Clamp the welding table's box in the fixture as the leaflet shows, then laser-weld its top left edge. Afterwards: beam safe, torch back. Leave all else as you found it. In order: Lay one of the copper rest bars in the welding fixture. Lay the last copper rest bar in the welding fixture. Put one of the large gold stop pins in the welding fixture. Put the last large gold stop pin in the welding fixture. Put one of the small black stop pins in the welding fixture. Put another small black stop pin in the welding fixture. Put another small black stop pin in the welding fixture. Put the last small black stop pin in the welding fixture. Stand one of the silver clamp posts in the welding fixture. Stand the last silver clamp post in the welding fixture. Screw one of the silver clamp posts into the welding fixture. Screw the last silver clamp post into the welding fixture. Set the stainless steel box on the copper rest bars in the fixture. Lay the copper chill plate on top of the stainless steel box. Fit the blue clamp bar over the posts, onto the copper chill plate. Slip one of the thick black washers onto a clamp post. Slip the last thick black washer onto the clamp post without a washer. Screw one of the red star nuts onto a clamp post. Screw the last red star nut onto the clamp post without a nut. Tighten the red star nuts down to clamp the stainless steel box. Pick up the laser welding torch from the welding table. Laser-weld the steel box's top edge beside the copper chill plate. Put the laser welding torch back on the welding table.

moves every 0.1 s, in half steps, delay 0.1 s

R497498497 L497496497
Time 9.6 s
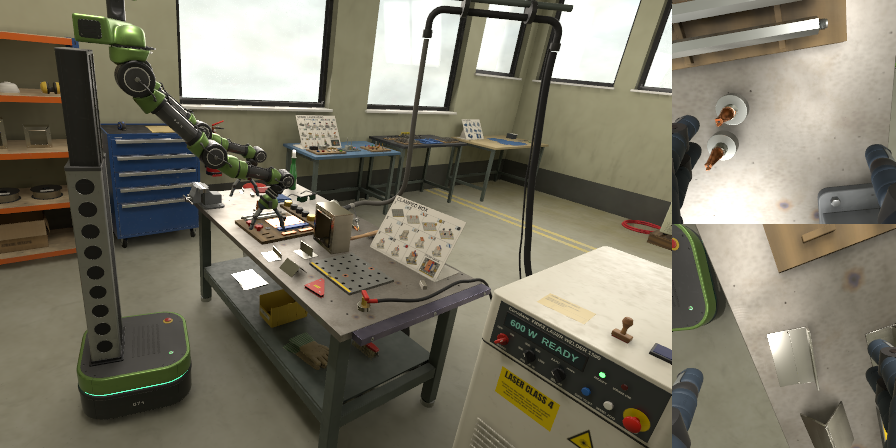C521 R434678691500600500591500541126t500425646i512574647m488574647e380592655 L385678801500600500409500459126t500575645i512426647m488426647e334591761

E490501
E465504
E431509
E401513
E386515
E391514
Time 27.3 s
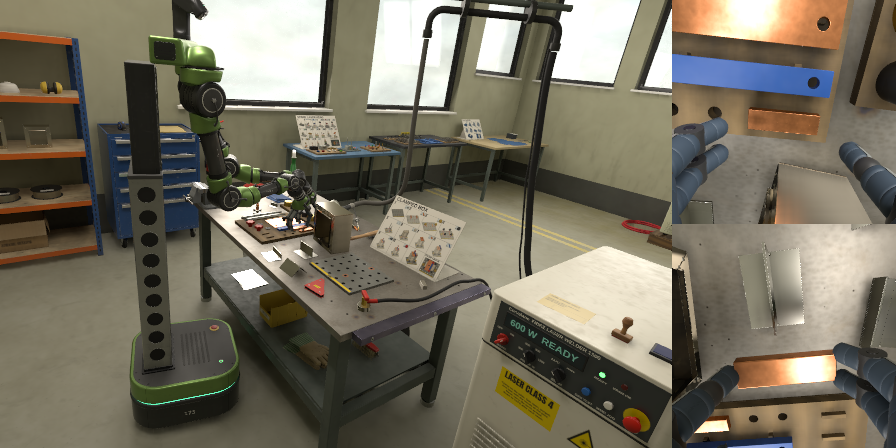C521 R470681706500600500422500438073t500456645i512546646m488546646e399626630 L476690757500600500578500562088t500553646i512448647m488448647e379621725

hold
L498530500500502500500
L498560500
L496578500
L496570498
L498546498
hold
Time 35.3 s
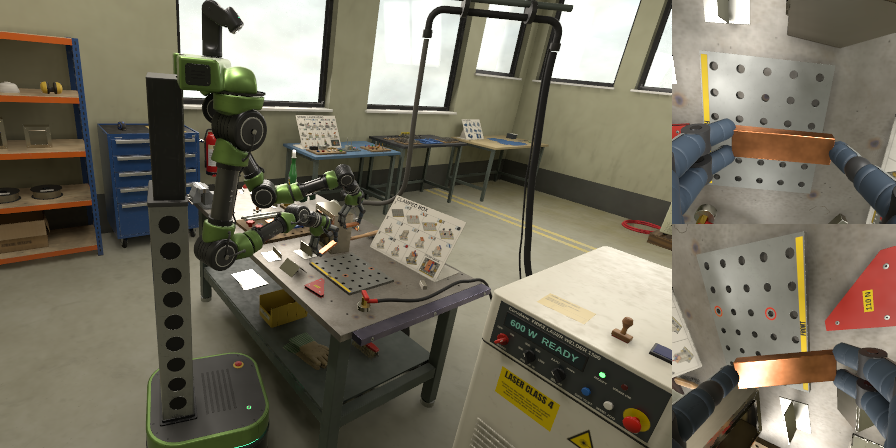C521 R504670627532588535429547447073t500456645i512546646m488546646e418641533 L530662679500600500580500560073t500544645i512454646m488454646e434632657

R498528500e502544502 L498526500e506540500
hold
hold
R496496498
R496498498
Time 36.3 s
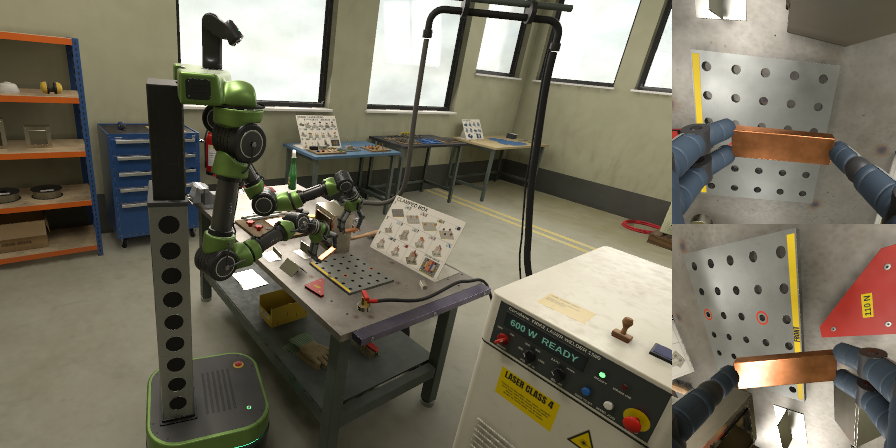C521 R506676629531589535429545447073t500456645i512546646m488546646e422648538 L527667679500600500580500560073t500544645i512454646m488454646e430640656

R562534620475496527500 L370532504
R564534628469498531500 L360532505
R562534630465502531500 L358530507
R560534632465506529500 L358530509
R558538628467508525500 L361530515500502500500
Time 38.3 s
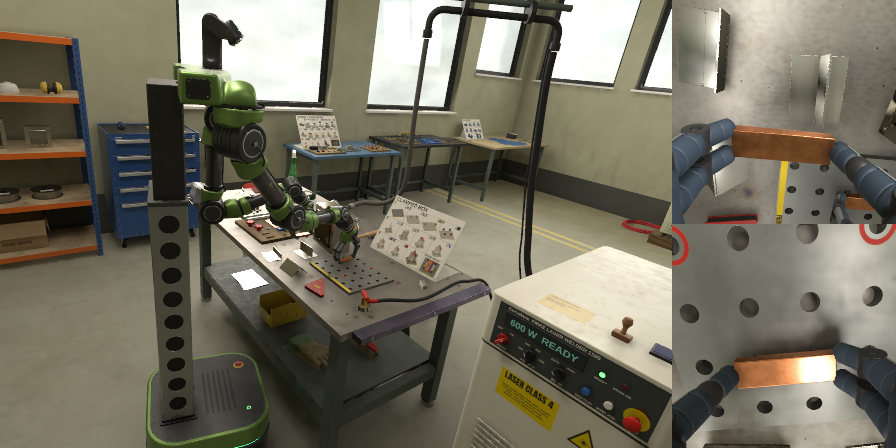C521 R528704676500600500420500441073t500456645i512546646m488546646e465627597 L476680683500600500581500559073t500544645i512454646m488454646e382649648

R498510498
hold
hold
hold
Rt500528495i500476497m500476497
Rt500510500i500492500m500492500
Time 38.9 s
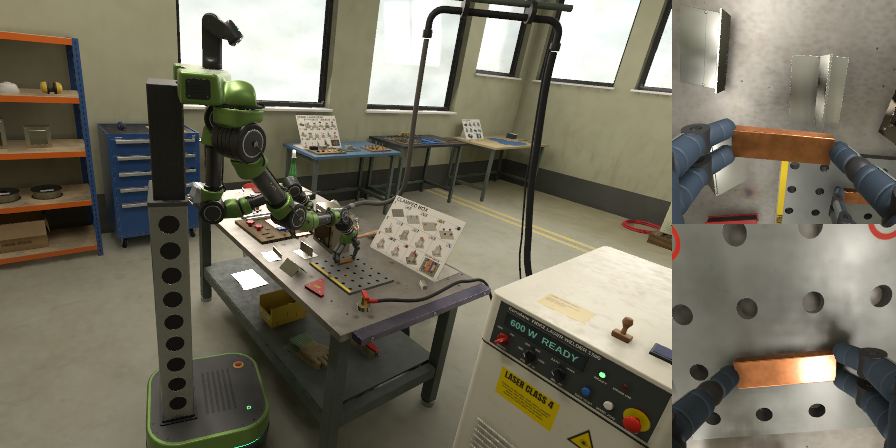C521 R528705676500600500420500441073t500456645i512546646m488546646e466627598 L476680683500600500581500559073t500544645i512454646m488454646e382649648

Rt500499500i500501500m500501500
Rt500498500i500502500m500502500
Rt500497500i500503500m500503500
Rt500497500i500504500m500504500
Rt500492500i500506500m500507500
Rt500494500
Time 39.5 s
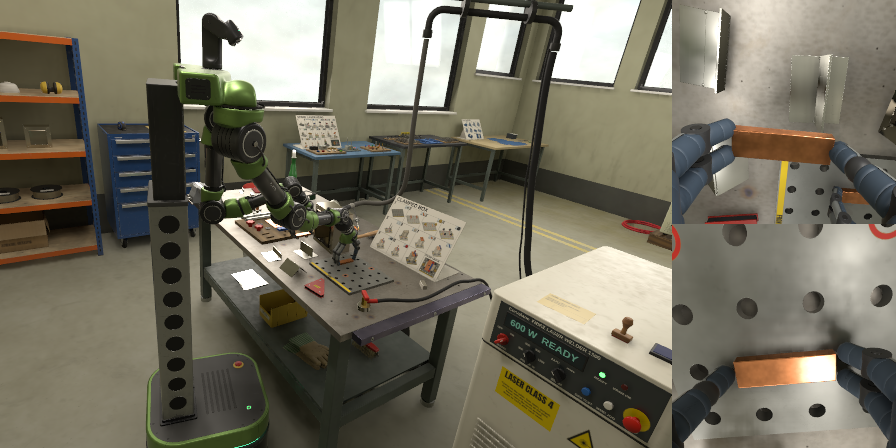C521 R528705676500600500420500441085t500450645i512552646m488552646e466627598 L476680683500600500581500559073t500544645i512454646m488454646e382649648

Ri500503500m500503500
hold
Rm500498500
hold
R498494496m500498500
R498466496
R498434494500504502500i500499500
R499418478504518508500i500498500
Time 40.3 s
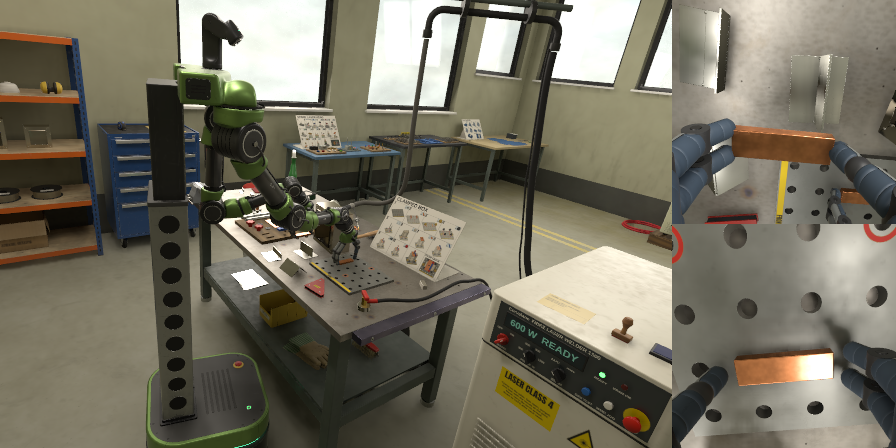C521 R528701676500600500419500441091t500446645i512554646m488553646e465628596 L476680683500600500581500559073t500544645i512454646m488454646e382649648

R497420458509538518500
R494442440515558529500
R492458432521570535500
R490472432523578537500
R488480436525582535500
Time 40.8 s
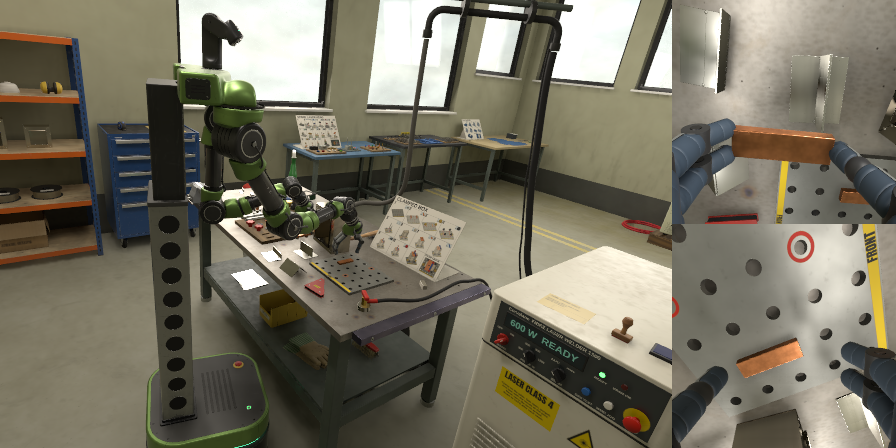C521 R527689666484598514404488475090t500446645i512553646m488553646e463634587 L476680683500600500581500559073t500544645i512454646m488454646e382649648

R488484444525582535500
R490486448525582533500
R492486454525582533500
R491488456525584531500
R493488458527584529500
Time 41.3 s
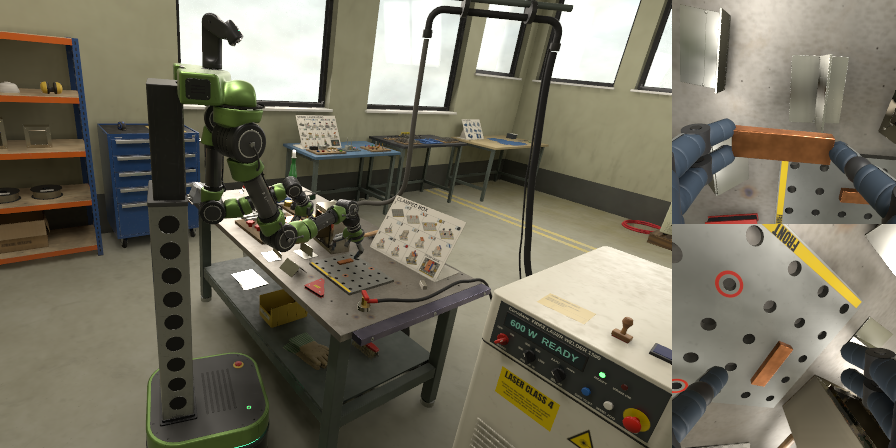C521 R525686656480587544411465529090t500446645i512553646m488553646e459640576 L476680683500600500581500559073t500544645i512454646m488454646e382649648

R493488460527584529500
R497488462527584527500
R497488462525584527500
R499488462525584527500
R499488460525584527500
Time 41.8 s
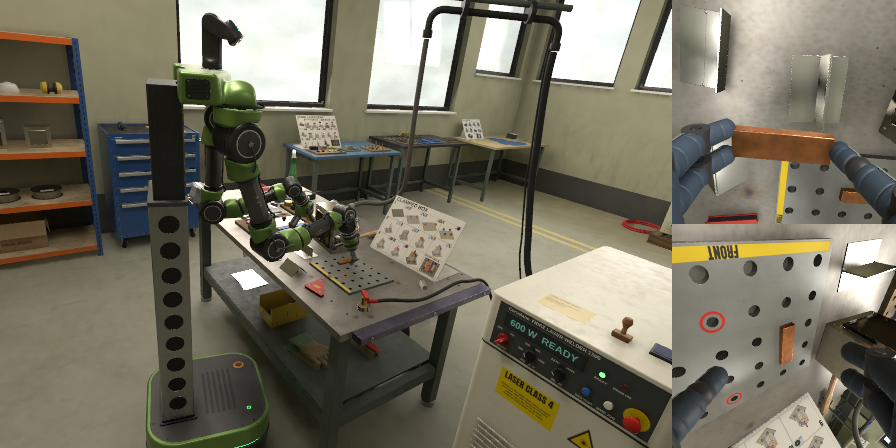C521 R525683648499574567451441564090t500446645i512553646m488553646e452645566 L476680683500600500581500559073t500544645i512454646m488454646e382649648

R499488460527586527500
R497490458527586525500
R495490458527586525500
R493490456527584525500 L504498496
R493490456527584525500 L537502483
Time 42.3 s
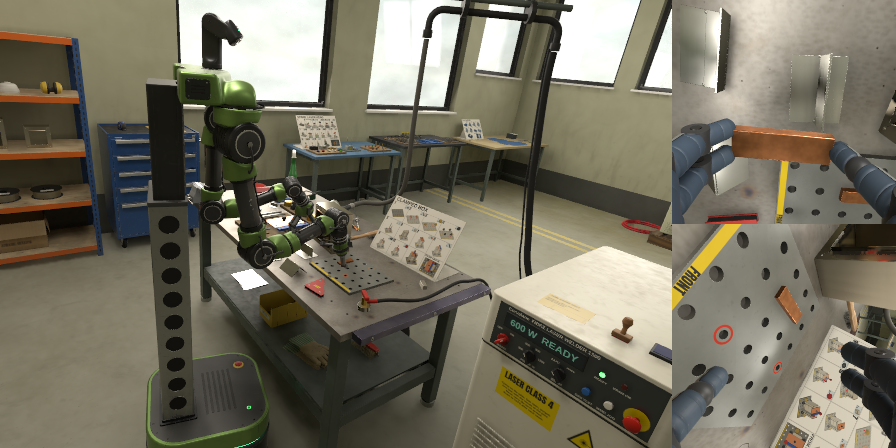C521 R525681640531563572506424564090t500446645i512553646m488553646e443648558 L476680683500600500581500559073t500544645i512454646m488454646e383649648

R491492456527584525500 L573506466498500500500
R491494456527584527500 L610508450
R489496456527584527500 L626508438498502500500
R488496454529584527500 L632508432
R488496454529584527500 L632506430498502498500
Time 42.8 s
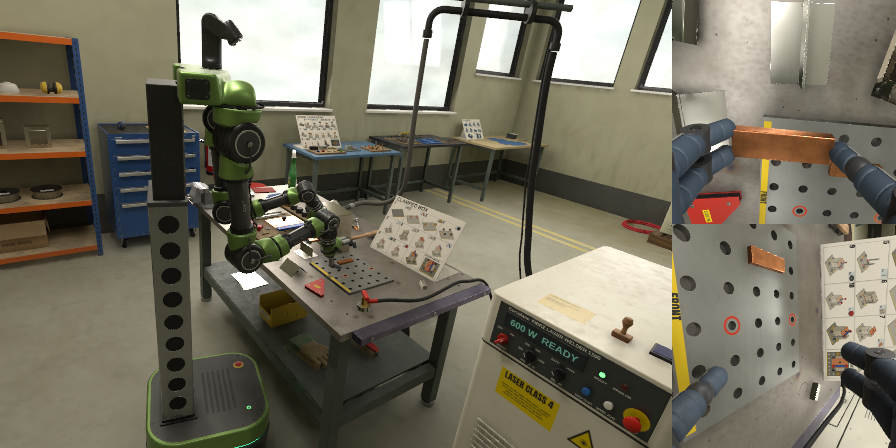C521 R524680630559559555551420530090t500446645i512553646m488553646e434649551 L497682674499600499581502558073t500544645i512454646m488454646e400648652

R488496454529584527500 L632506430
R487498456529584527500 L632508432
R490500454529584527500 L634512432
R490502454529584529500 L634514434500498500500
R494504452527584529500 L634520434
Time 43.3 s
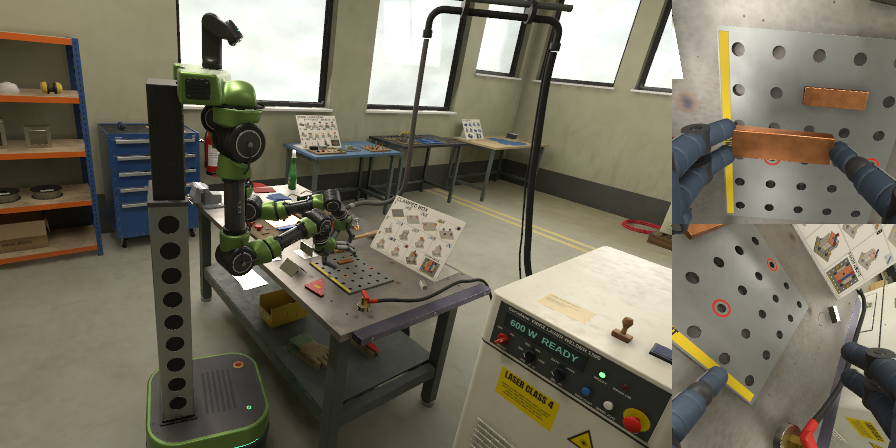C521 R522680620573563526569431476090t500446645i512553646m488553646e429649546 L525685659499600498581502558073t500544645i512454646m488454646e426642650

R494504452527584529500 L628524434502498498500
R496504452527584527500 L616538436
R494504452527584527500 L598550441
R494506454527586527500 L563562460502500498500
R496506454527586529500 L531564479
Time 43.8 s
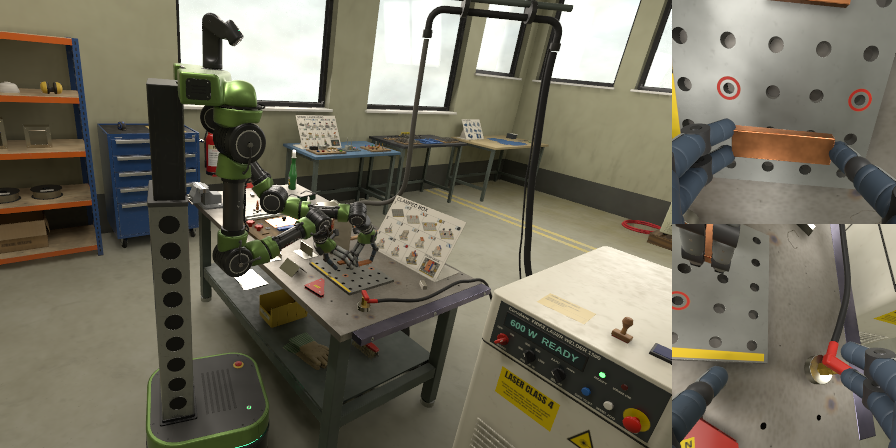C521 R521681609565576496549454426090t500446645i512553646m488553646e428649545 L549694647499600499581501559073t500544645i512454646m488454646e449627645

R497504456527586527500 L506546494
R497502458527584527500
R497500462527584527500 L498504502
R497500464527584527500
R499498468529584525500
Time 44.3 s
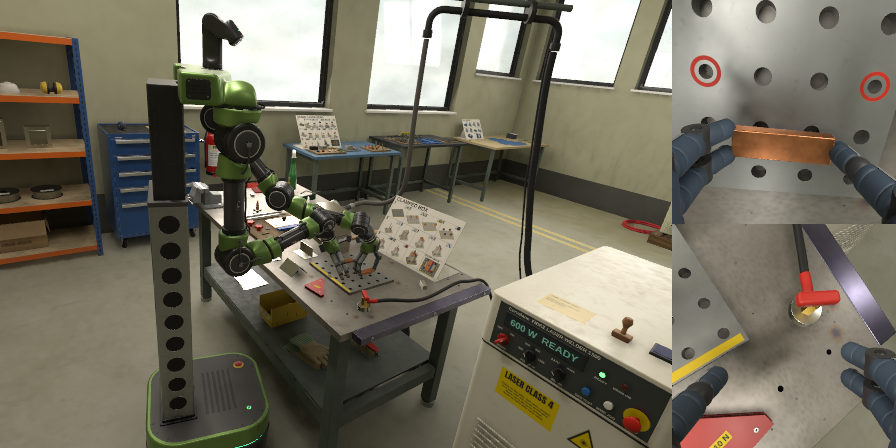C521 R521682600540589480501478403090t500446645i512553646m488553646e429649547 L550700646499600500581501559073t500544645i512454646m488454646e452625644

R501498470529584525500
R505494474531584523500
R507492478531584523500
R511490480531582521500
R513488484531580519500
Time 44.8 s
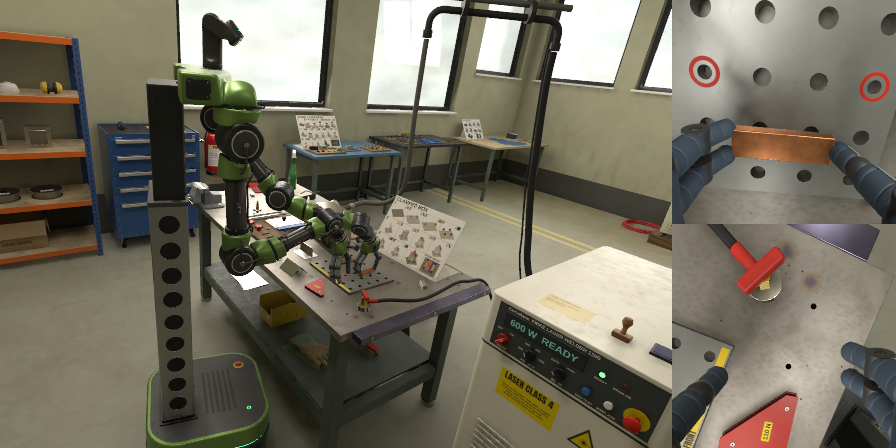C521 R521682595511598486446494416090t500446645i512553646m488553646e432649549 L550700646500600500581501559073t500544645i512454646m488454646e452625644

R514488488530568515500
R512488492524556513500
R508492496516534507500
hold
hold
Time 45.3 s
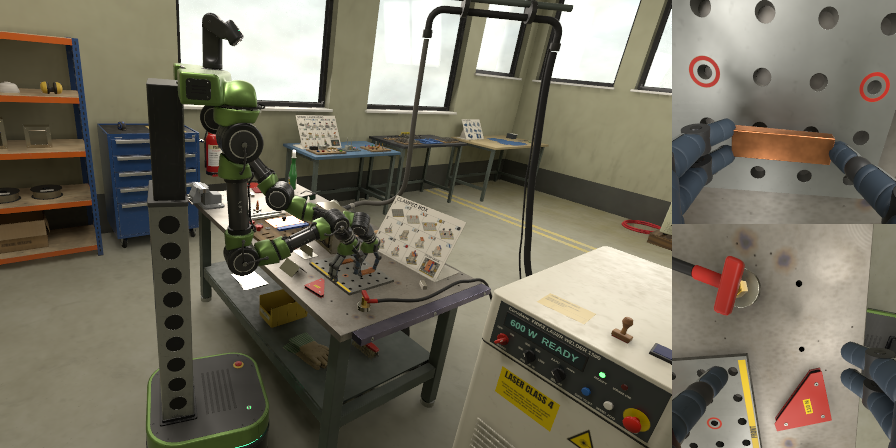C521 R524680593500600500420500440090t500446645i512553646m488553646e434649549 L550700646499600500581501559073t500544645i512454646m488454646e452625644

hold
R496498502500500500500
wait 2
R498498500 L500504502
L502512504500502500500
L502518504
L500518502
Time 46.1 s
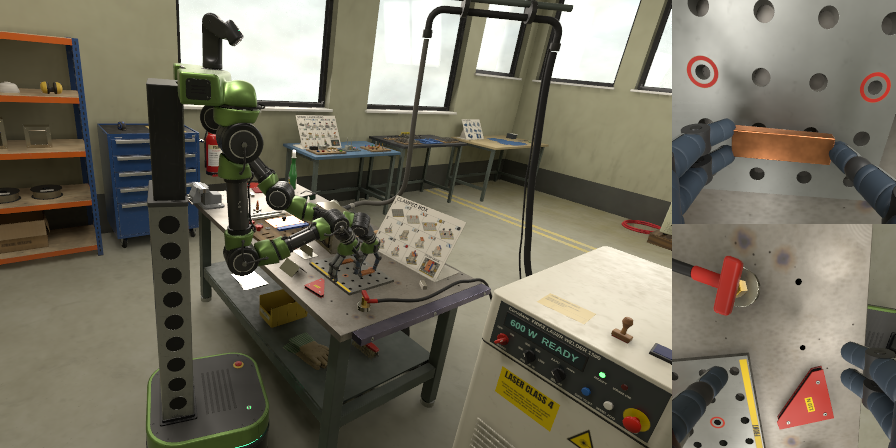C521 R524680593500600500419500441090t500446645i512553646m488553646e434649549 L550702646499600500581501559073t500544645i512454646m488454646e453624644

L498516502
L498514500
L498508500
hold
hold
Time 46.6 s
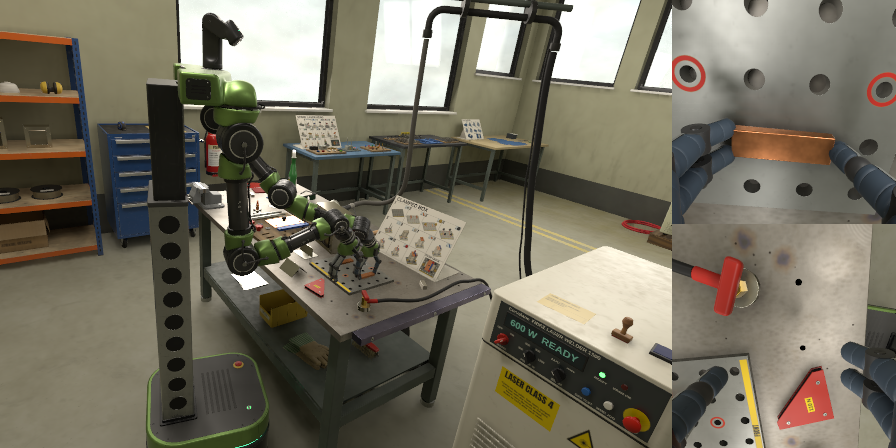C521 R524680593500600500419500441090t500446645i512553646m488553646e434649549 L551705646499600500581501558073t500544645i512454646m488454646e454623644

hold
hold
L496498502
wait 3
Rt500510500i500491500m500491500 L496500502t500481498i500516498m500516498
Rt500505501i500496501m500496501 Lt500499500i500500501m500500501
Rt500517500i500488500m500488500 Lt500501500i500499500m500499500
Rt500505500i500495500m500495500 Lt500502500i500498500m500498500
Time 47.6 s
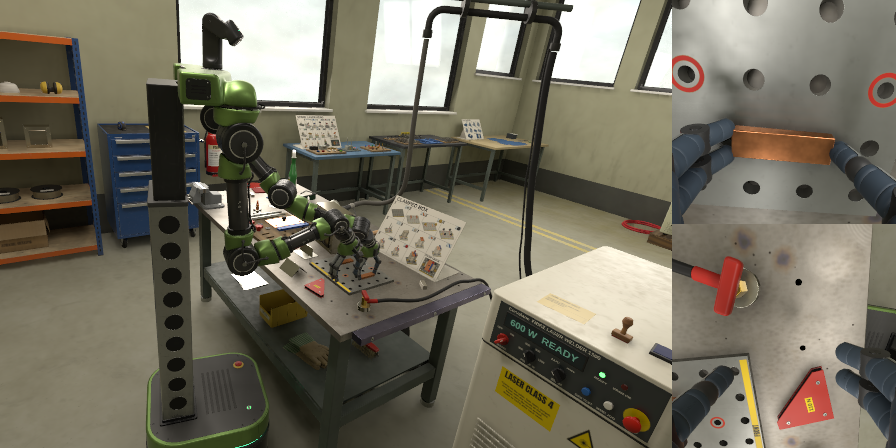C521 R524680593500600500419500441078t500452646i512548647m488548647e434649549 L551705646499600500581501558076t500546645i512452647m488452647e454623644

Rt500503500i500496500m500495500 Lt500503500i500497500m500497500
Ri500499500 Lt500508500i500493500m500493500
Li500493500m500493500
Lt500504500i500494500m500493500
Li500496500
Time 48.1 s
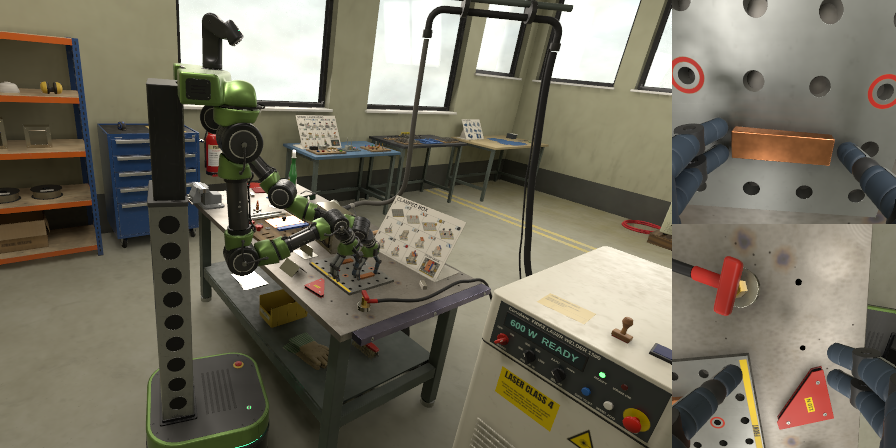C521 R524680593500600500419500441067t500458646i512542647m488542647e434649549 L550705647499600500581501558091t500554645i512446647m488446647e454623644

L498498500m500497500
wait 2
R498498500494490498500 L498482500i500501500
R500494502486470494500 L498450500m500501500
R504490504478446487500 L478422499498498500500i500503500m500504500
R508486506473428481500 L440408498496498502500i500504500
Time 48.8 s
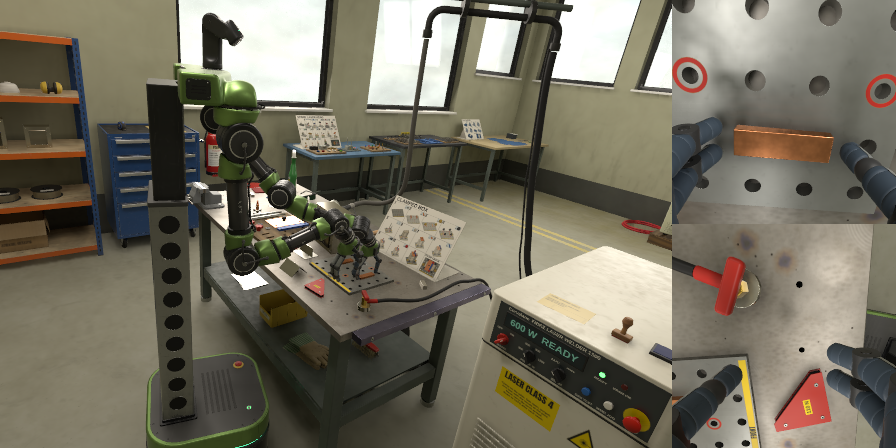C521 R524680593502600496425499434067t500458646i512542647m488542647e434649550 L550701646499600500581501558093t500554645i512444647m488443647e451626644

R514482510471418477500 L396418497488494504500m500503500
R520478515471414475500 L366432496480492505500
R525474519471414473500 L352446495472488507500m500501500
R531472521471414471500 L348454495466484507500
R537468523471414469500 L346458495462482507500
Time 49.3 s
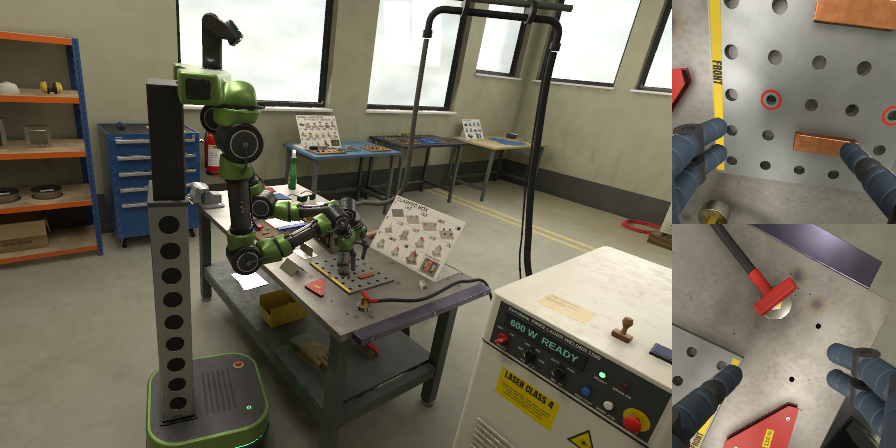C521 R529676595526595483474490404067t500458646i512542647m488542647e437649551 L528686645498599488578509562090t500554645i512447647m488447647e427641648

R541466525469414469500 L344460493458480507500
R543462527469416467500 L344460493456480509500
R545460529469416467500 L344460493454478508500
R547458530469416467500 L346462493456480511500
R549456530467416467500 L344464493458480511500
